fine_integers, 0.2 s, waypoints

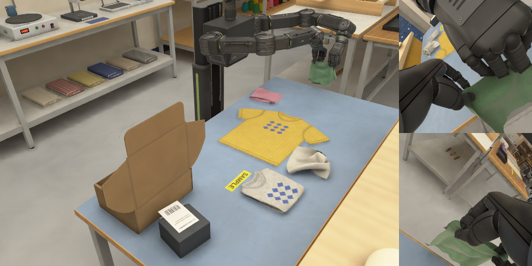R 486 205 139, -1 -1 -100, -1 100 -1, 0, tips 13 28 105, 17 40 105, 4 41 105, -11 39 102, -23 40 92. L 576 204 141, 0 0 -100, 0 100 0, 0, tips 15 -34 104, 17 -47 105, 2 -40 106, -11 -38 102, -23 -40 92. Base. Camera 1201 -1581 882, -56 63 -55, 76 65 -4
48551,20517,13899,114,-31349,99,0,1301,2833,10468,1682,4008,10473,449,4074,10474,-1089,3869,10221,-2285,3984,9182,57593,20430,14060,52,31400,-35,0,1528,-3434,10381,1696,-4681,10485,170,-3996,10577,-1081,-3811,10229,-2281,-3959,9197,0,0,0

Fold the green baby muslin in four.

48609,21222,9399,-212,-31387,-15,0,1492,4898,9628,1628,2835,9913,427,3673,10212,-1063,3859,10169,-2267,4037,9177,57328,21517,9560,206,31511,28,0,1512,-5168,9605,1653,-3862,10155,387,-3374,10245,-1080,-3805,10229,-2352,-4043,9185,30,-3,2
